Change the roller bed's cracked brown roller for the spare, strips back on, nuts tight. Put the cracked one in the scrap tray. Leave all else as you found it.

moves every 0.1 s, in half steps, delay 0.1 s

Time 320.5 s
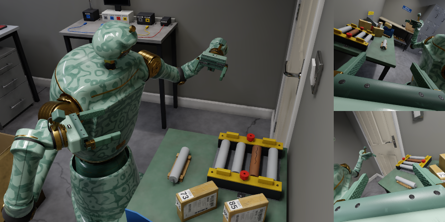C534 R454626423586509550550508413110e378687398 L536649534464517408407484533110e508689610

hold
R499492502e490490502 L499492502e499492504
R495478503e475470504 L496478502e495472512
R493460505498500499500e465448506 L495460503498500499500e493450517
R493448505e463434505 L495446503e494438519
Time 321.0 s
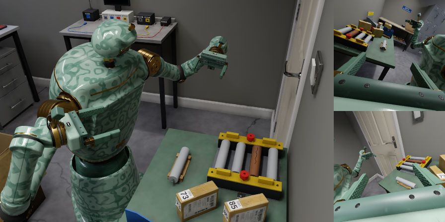C534 R453621423586509550550508413110e373681398 L535644534464517408407484533110e507683611

R499446502e468430503 L497446503e498436517
R501452498e473438506 L500452500e497442513
R501456498e475440507 L501456498e497442513
R501464498e472446510 L501462498e494444513
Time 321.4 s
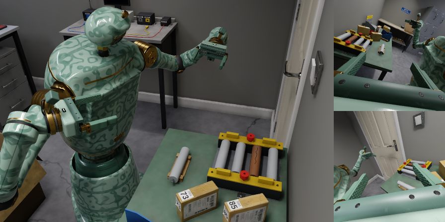C534 R453611423586509550550507414110e367667399 L535634535464517408407484533110e507671615

R503476497e474456514 L503478500502500501500e489452512
R503492497502500501500e482476511 L504494498e493474508
hold
hold
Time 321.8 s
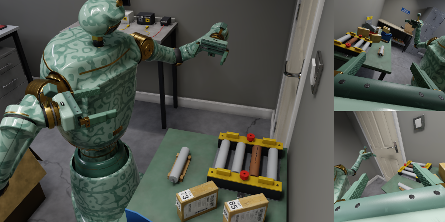C534 R453608423586509550550508414110e364661401 L536631534464517408407484533110e505664616

hold
hold
R506504500505502507460
R517512493513506519460
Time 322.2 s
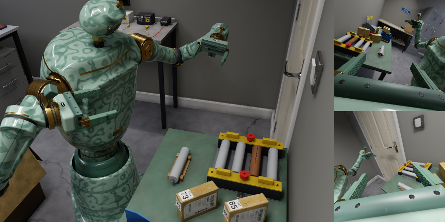C534 R455609422586511550549512413083e364661400 L536631534464517408407484533110e505664616

R530524487525512535460
R539534483533518548467
R539534483533520548500
R534528485527520539500
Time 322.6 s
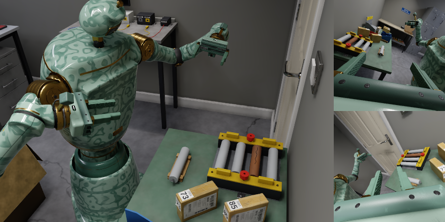C534 R462615419585528544529543415037e360648397 L536631534464517408407484533110e505664616

R530522487523518534500
R529522488523518531500e494426489
R530526484526524534500e523468483
R537530482529530539500e558506474
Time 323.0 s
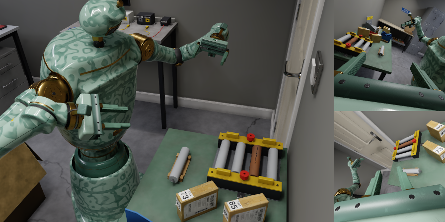C534 R468620416583540538508560420037e360635394 L536631534464517408407484533110e505664616

R543534482531536543500e579516471
R551538478536546547500
R557546475540558551500
R560550471540566551500
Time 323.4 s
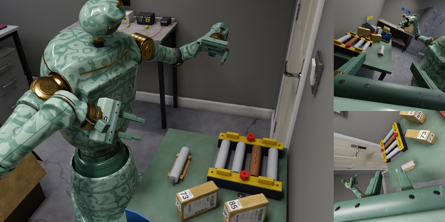C534 R479628412577559525462573444037e378637388 L536631534464517408407484533110e505664616

R560550468537572549500
R559548469534578543500
R559546469531584538500
R560548468528588532500
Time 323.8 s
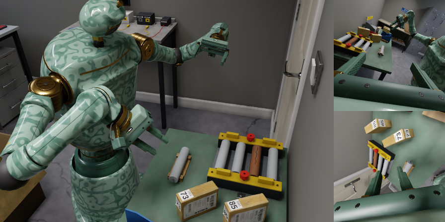C534 R491639405562578505422563496037e398635386 L536631534464517408407484533110e505664616

R560548468523590525500
R554542472518586519500
R548536476512578513500e568472514
R536528481508560507500e545464510
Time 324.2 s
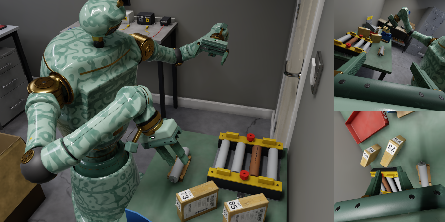C534 R503648399545587483428547552037e416631389 L536631534464517408407484533110e505664616

R523518486503540503500e529470507
R509510492502520501500e513484503
R503504497500508500500
hold
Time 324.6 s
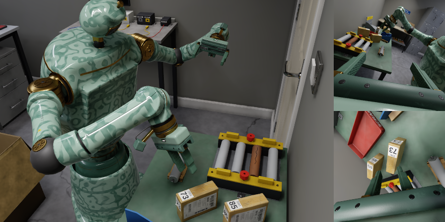C534 R507650397540588476439545566037e420626390 L536631534464517408407484533110e506664616

R499498502
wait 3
R499498502
hold
R499498502
hold
hold
B500500501
B501497509
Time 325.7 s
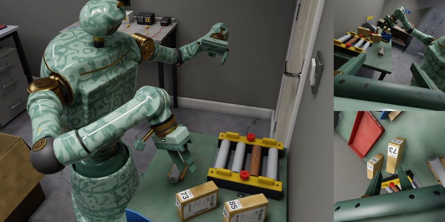C534 R507650397540588476439545565037e420626390 L536631534464517408407484533110e505664616

B502494521
B503490534
B504486547
B505483557
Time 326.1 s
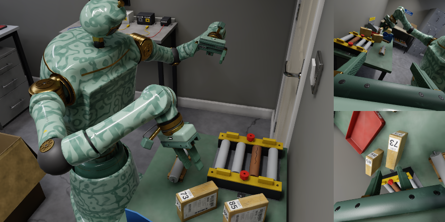C534 R515650402542588479435545561037e431626388 L534631541471517406405484527110e496664621

B506481566
B506479573
B507477577
B507477578
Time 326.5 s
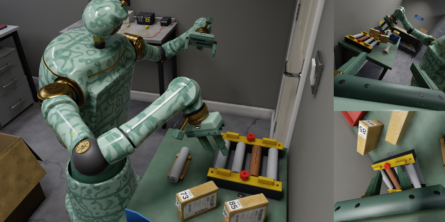C534 R535650417545588488424545547037e457626388 L527631558490517402402484507110e473664629

B508477579
B507478575
B506479570
B505482563
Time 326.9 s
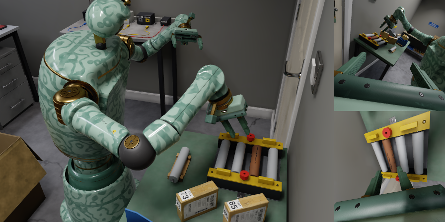C534 R555650440547588498415545529037e484626393 L515631575512517402402484485110e447664632

B505485553
B504488541
B502491528
B501495515
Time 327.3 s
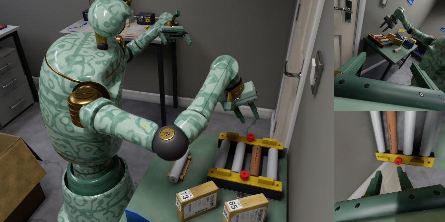C534 R564650456546588505412545516037e499626399 L506631584526517405406484471110e432664631

hold
hold
hold
hold
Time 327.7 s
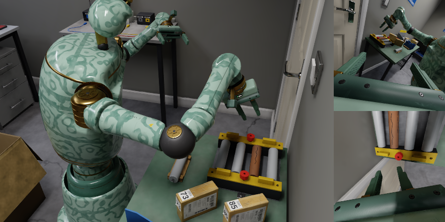C534 R565650458546588505412545515037e500626400 L505631585527517405406484470110e431664631

R500512500498500511500
R504528501497500527500
R507552504495500549500
R507566504492500560500
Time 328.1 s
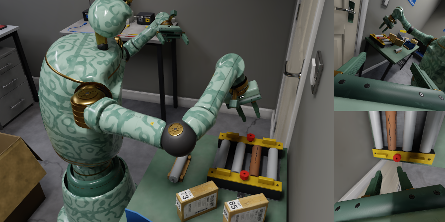C534 R566654458535594504407534514037e503625405 L505631585527517405406484470110e431664631

R506556502492502554500
R504532501495502536500
R500514500498500517500
hold
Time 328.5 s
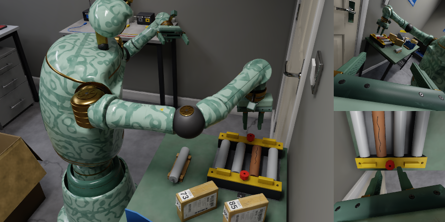C534 R567665459501600500401501514037e509622418 L505631585527517405406484470110e431664631

R498500499500500500500
hold
R500500500
R500508500
R499520502
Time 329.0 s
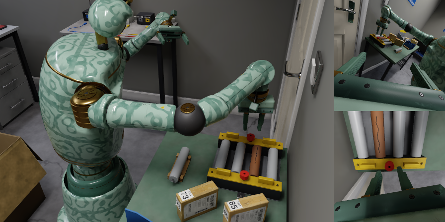C534 R567665459500600500401500513037e509623418 L505631585527517405406484470110e431664631

R497536500502500501500
R497546500
R498540499503500500500
R500526500
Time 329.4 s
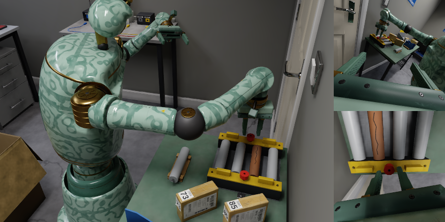C534 R567673459499600501401499514037e508628417 L505631585527517405406484470110e431664631

R500512500
R499508502
hold
hold
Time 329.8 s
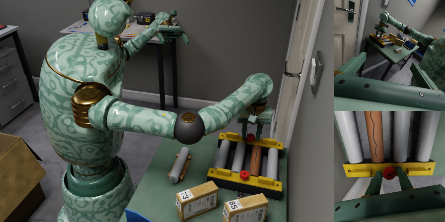C534 R567676459500600502401499513037e508630417 L505631585527517405406484470110e431664631

R498498499500500500463
hold
hold
hold
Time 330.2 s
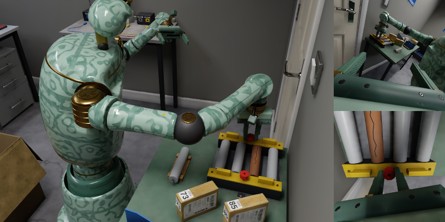C534 R567676459500600502401499513027e508630417 L505631585527517405406484470110e431664631

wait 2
R498498499500474500500
R500498497500446500500
R500498497500416500500
R500498497500396500500
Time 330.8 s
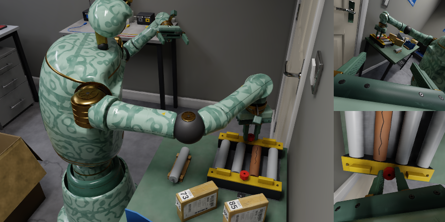C534 R567676459499600502402500478027e508628417 L505631585527517405406484470110e431664631

R500498497500386500500
R501498496500384500500
R501498496500384500500
R503498497501384498500
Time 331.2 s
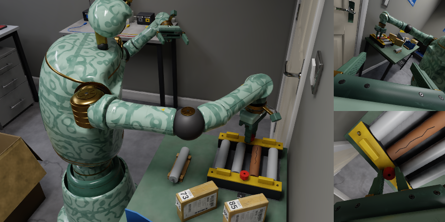C534 R566676459499600501449501414027e508624416 L505631585527517405406484470110e431664631

R503498497501382498500
R503498497501382498500
R504498498501382498500
R503498500501382498500
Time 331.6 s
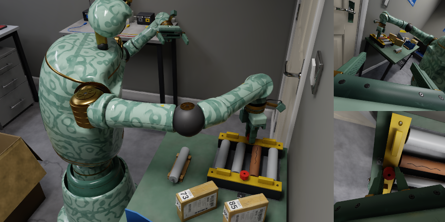C534 R566676458499600501531501405027e508621416 L505631585527517405406484470110e431664631

R503498500501384498500
R503498500501382498500e500494500
R502498501503382500500
R502498501503384500500
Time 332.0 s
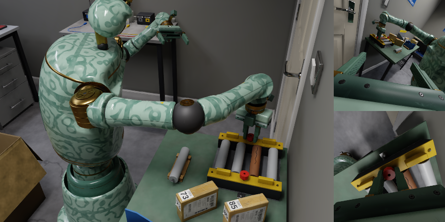C534 R567676458500600501592501460027e508619416 L505631585527517405406484470110e431664631

R502498501502384501500
R500498503500382500500
R499498502500382500500
R499496502500384500500
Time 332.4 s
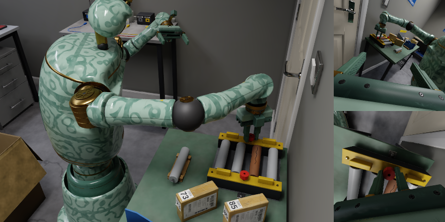C534 R567676458500600501591500542027e508616417 L505631585527517405406484470110e431664631

R499496502502384501500
R499496502500388500500
R497496500500404500500
R497498500500426500510
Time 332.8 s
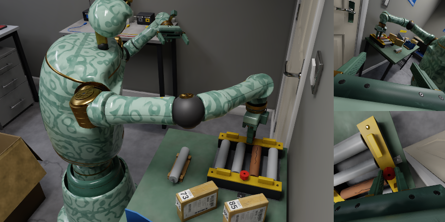C534 R567676459500600501535499594027e508615417 L505631585527517405406484470110e431664631

R497498500500460500500
R497496500500486500500
R498498499
R498500499500506500500
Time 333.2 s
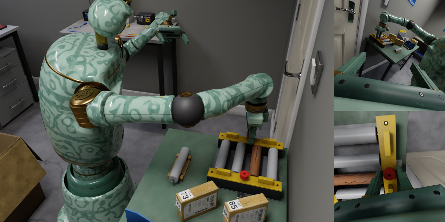C534 R567676459500600501517499598037e508614417 L505631585527517405406484470110e431664631

R498500499500528500500
R500498500500554500500
R500498500500584500500
R500500500500606500500
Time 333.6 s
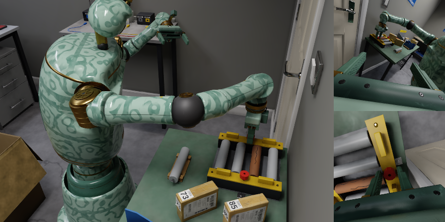C534 R567676459500600501551499586037e508615417 L505631585527517405406484470110e431664631

R498500499500620500500e501516496
R497498500500622500500
R497498500500620500500
R500498500500620500500
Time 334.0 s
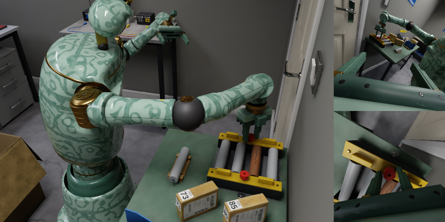C534 R567676459500600501600500506037e508617417 L505631585527517405406484470110e431664631

R500500500500618500500
R499500502500620500500
R500498500498620499500
R498498499498620499500
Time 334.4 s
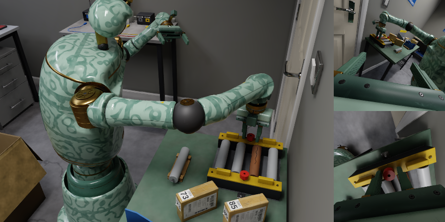C534 R567676459500600501577501436037e508619417 L505631585527517405406484470110e431664631

R497500500500620500500
R499500502500620500500
R500498500500620500500
R500498500500620500500e500520500
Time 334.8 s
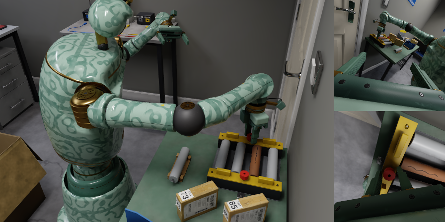C534 R567676459499600501501501400037e508622416 L505631585527517405406484470110e431664631

R498500499500622500500
R498500499500620500500
R499498502500620500500
R499498502500618500500
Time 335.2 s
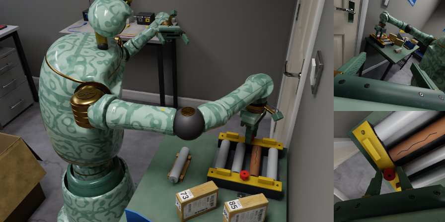C534 R567676459500600502417501444037e508626416 L505631585527517405406484470110e431664631

R500498500500620500500
R498500499499620502500
R497500500499620502500
R499498502500620500500
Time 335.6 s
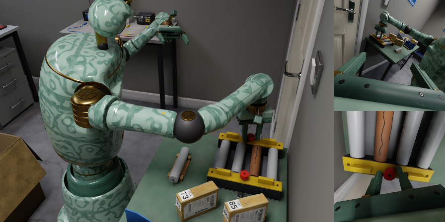C534 R567676458499600501401499516037e508629417 L505631585527517405406484470110e431664631

R499498502500620500500
R500500500500616500500
R500500500500600500500e500522506
R498498499500572500463
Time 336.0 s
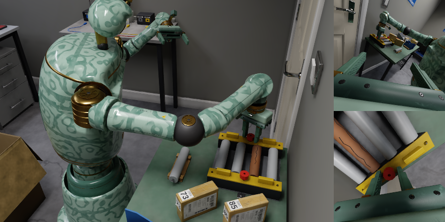C534 R567676459500600502444499583037e508633417 L505631585527517405406484470110e431664631

R497498500500540500500
hold
hold
hold
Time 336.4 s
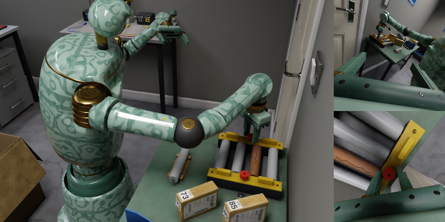C534 R567676458500600501460499592027e508634418 L505631585527517405406484470110e431664631

R499500502500500500500
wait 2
R500500500500472500500
R500502500500442500500
R500502500498414499500
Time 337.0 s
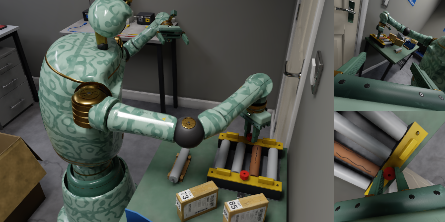C534 R567676458500600501442499582027e508633417 L505631585527517405406484470110e431664631

R500502500498394499500
R500502500498382499500
R501502498498380499500
R501502498498380499500
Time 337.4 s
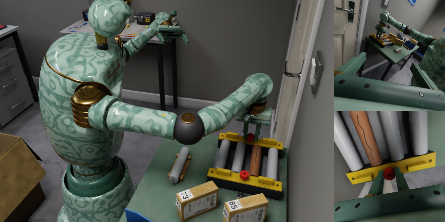C534 R567675459500600502401500515027e508629417 L505631585527517405406484470110e431664631

R501502498498380499500
R501502498498378499500
R501502498498380499500
R501502498498380499500
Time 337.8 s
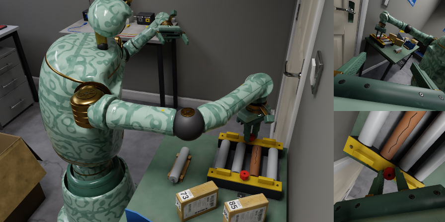C534 R567675459500600501425501434027e508625416 L505631585527517405406484470110e431664631

R501502498500380500500e500492500
R501502498500380500500
R501502498500380500500
R501502498500380500500
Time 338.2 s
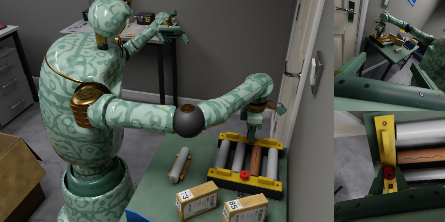C534 R567675459500600501502501400027e508622416 L505631585527517405406484470110e431664631

R501502498500380500500
R501502498500382500500
R501502498500380500500
R501502498500380500500
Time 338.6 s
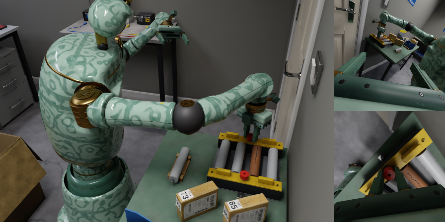C534 R567675459500600501577501436027e508619417 L505631585527517405406484470110e431664631

R501502498500380500500
R501502498500380500500
R501502498500378500500
R501502498500380500500
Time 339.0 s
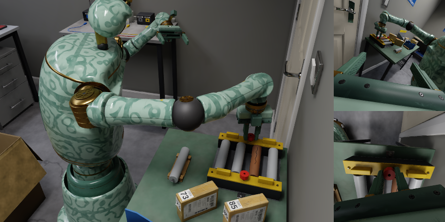C534 R567675459500600501596500529027e508616417 L505631585527517405406484470110e431664631

R501502498500378500500
R501502498500380500500
R501502498500384500500
R501502498500402500500
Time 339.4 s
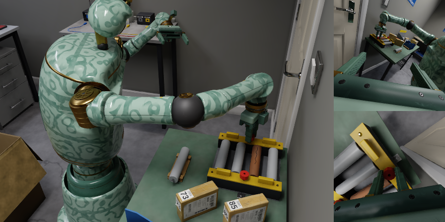C534 R567675459500600501550499587027e508614417 L505631585527517405406484470110e431664631

R501502498500426500510
R500502497500458500500
hold
hold
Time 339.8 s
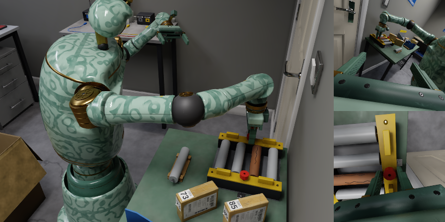C534 R567676458500600501517499598037e508614417 L505631585527517405406484470110e431664631

R499498502500504500500
R500498500500526500500
R500500500500554500500
R500500500500586500500e500514497
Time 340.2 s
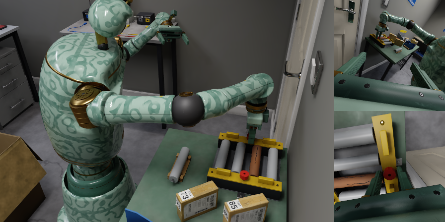C534 R567676458500600501536499593037e508614417 L505631585527517405406484470110e431664631

R499500502500608500500
R498498499500618500500
R498498499500620500500
R498498499498622499500
